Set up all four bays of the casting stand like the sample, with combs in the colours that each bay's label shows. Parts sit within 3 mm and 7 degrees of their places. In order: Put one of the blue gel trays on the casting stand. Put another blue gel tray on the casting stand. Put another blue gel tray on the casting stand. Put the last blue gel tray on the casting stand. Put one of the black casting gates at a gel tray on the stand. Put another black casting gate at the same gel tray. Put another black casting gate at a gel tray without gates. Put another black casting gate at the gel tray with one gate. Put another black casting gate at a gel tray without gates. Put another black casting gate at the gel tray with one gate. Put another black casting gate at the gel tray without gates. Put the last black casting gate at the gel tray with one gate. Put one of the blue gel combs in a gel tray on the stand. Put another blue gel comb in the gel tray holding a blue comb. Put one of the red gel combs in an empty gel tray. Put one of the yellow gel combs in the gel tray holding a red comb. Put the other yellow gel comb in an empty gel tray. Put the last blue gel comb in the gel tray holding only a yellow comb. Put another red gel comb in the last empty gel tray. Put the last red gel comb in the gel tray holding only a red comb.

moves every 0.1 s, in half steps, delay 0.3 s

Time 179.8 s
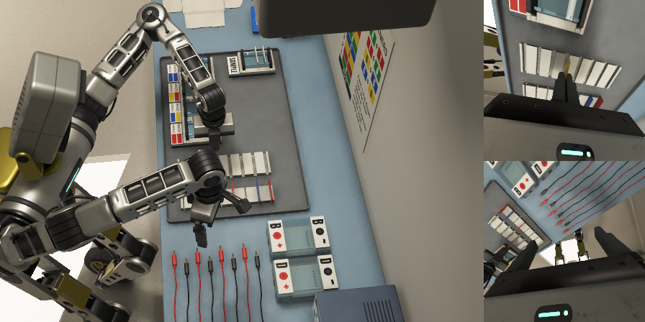C556 R483810417500600500472500404110e417772393 L481867514501600499599500511002e437804571

L485504609
L486506607e444596519
L486506603e448574510
L488508590504498502500e461556503
L491512572e468536502
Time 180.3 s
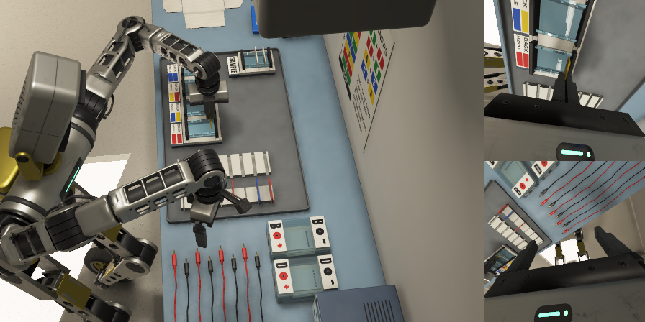C556 R483810417500600500472500404110e417772393 L476867542501600499599499510002e419831583

L495514546e477518502
L496512525e486506502
L499506511e492498503
Le497498501
hold
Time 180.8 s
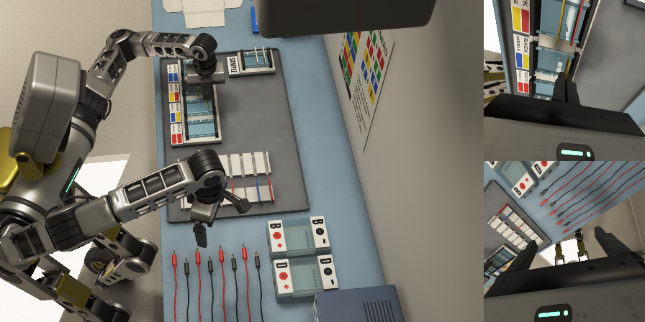C556 R483810417500600500472500404110e417772393 L474870558500600500599500511002e411840583

hold
L501510498
L501518498
L501524498
L501524498
